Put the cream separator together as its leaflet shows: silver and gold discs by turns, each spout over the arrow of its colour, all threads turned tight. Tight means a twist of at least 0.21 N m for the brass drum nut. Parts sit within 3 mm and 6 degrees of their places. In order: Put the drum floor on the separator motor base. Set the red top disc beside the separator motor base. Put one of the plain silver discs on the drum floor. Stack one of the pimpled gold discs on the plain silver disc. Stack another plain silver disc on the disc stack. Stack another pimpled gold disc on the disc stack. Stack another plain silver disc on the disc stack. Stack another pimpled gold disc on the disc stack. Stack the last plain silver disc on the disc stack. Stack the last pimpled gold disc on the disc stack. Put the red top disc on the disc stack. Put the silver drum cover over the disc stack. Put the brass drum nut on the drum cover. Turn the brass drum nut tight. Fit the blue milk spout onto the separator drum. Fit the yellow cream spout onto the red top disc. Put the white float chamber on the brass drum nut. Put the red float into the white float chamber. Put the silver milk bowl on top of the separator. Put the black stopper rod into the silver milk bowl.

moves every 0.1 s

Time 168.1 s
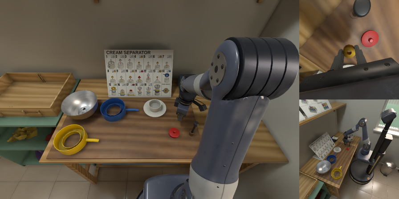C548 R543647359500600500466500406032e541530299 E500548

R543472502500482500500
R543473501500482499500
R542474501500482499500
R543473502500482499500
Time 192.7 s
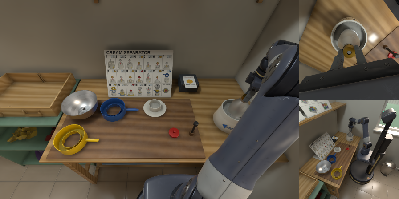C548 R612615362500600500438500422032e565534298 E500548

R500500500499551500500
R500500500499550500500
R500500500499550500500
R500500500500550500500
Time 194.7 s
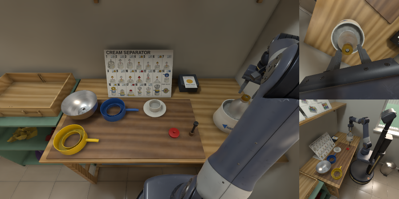C548 R609608363500600501421500561046e562532296 E500548

R464492507500490500500
R454500508500487500500
R450506508500486500500
R449510508500487500500
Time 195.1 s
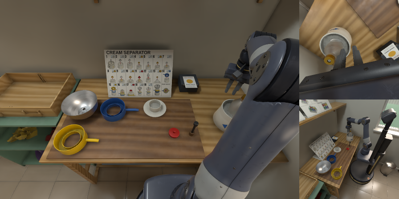C548 R589609366501600500411500545021e555530294 E500548

R448511509500487501500
R448512509500486501500
R449512509500486500500
R448512508500486500500
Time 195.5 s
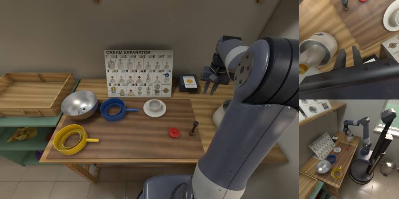C548 R567615370501600500403501526021e548528294 E500548

R448511509500486501500
R449512508500486501500
R449512509500486501500
R450512508500486501500
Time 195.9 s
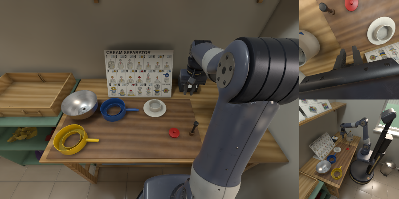C548 R545620374500600500400500505021e542529297 E500548

R448512509500486501500
R449512509501486500500
R449512509501486500500
R449512508500486501500
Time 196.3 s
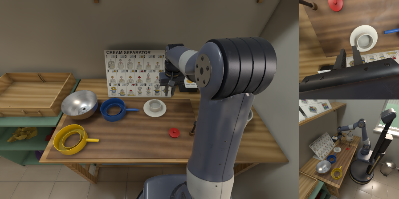C548 R522625378501600500401501484021e534531302 E500548

R449512508500486501500
R449512508500486501500
R450512508500487501500
R450512509500487500500
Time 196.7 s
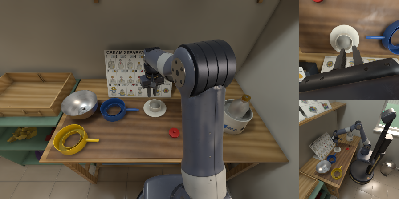C548 R500631382500600500407500464021e525536309 E500548

R450512509501486500500
R449512508501486501500
R449512508500486501500
R450512509500486501500
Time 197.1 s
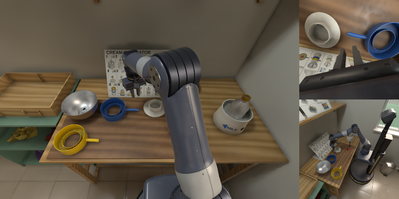C548 R478636386501600500417500445021e514544316 E500548

R451513508500486501500
R456513507500488501500
R464512506500490500500
R476510504501493500500
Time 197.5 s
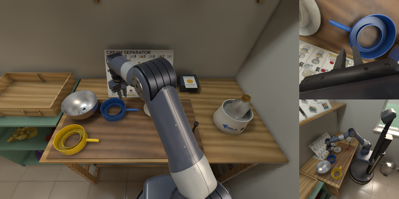C548 R460642389501600499427500432021e503554322 E500548

R488509501501496501500
R497506500
hold
hold
hold
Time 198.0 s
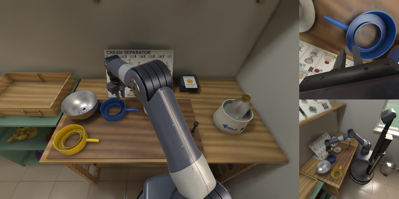C548 R458644389500600500428500430021e501557323 E500548

hold
hold
R502498499
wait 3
R503505499
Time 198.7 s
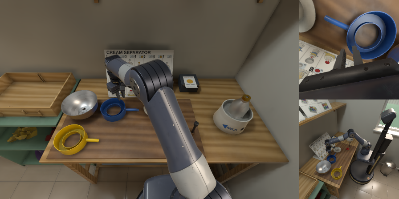C548 R458644389500600500428500430021e501556323 E500548

R505511498
R504518498
R502522499
R502520499
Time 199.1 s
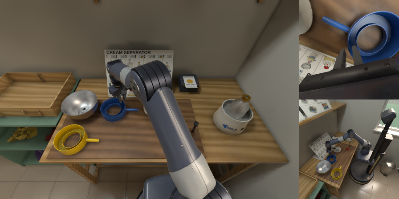C548 R459651389500600500428500430021e501558324 E500548

R502512499
R501504499
hold
hold
R501499500500500500480
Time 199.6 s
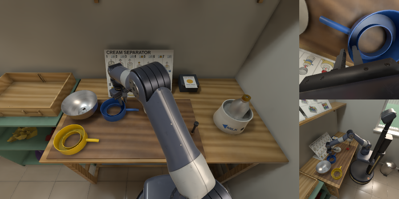C548 R460655389500600500428500430021e500560325 E500548

hold
hold
hold
hold
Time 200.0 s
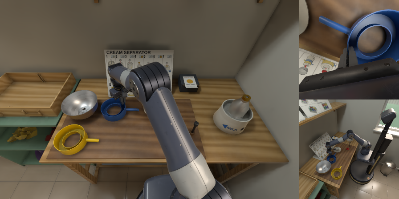C548 R460655389500600500428500430004e500560325 E500548

hold
hold
hold
R501494499
R502489498500501500500
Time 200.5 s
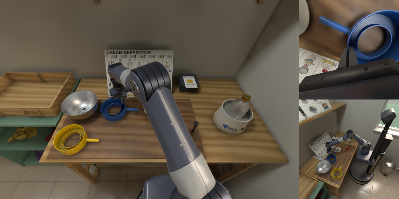C548 R460654389500600500428500430003e500559325 E500548

R510484496500506500500
R520482494500511500500
R528481491500515500500
R532481490499517500500
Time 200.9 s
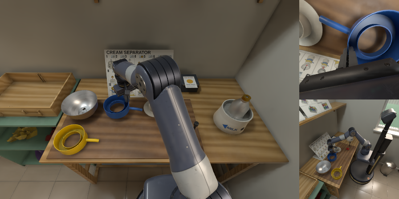C548 R469647386500600500417500444003e505552321 E500548

R534482490499518500500
R534484490500518500500
R534485489500518500500
R534484489500518500500
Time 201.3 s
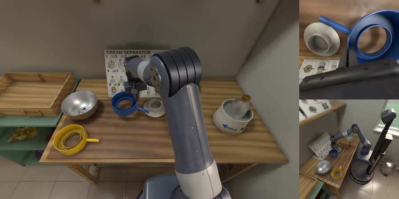C548 R483640382500600500405500469003e514544316 E500548

R534485490500518500500
R534485489500519500500
R534485489499519500500
R534484490499518500500
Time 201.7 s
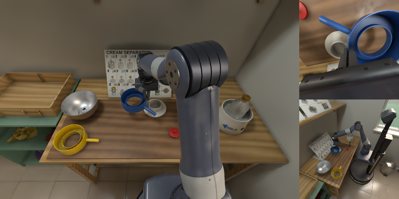C548 R498634378500600500400500497003e522537309 E500548

R534485490500518500500
R534485490500518500500
R533485489500518500500
R533485490500518499500
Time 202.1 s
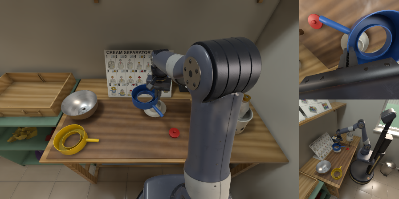C548 R512628374500600500403500524003e529532302 E500548

R534485490500518499500
R534485490499519500500
R534485489499519500500
R534485490500518500500
